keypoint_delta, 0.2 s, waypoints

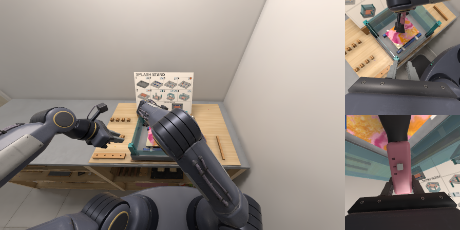R -17 539 497, 49 73 48, -68 -1 73, 44. L -230 428 265, 34 88 33, 70 0 -72, 26. Base. Head 0 47. Camera 730, 0 73 68, 100 0 0

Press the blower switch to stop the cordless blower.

R499500499492499507506500493 L500500500 B500500500
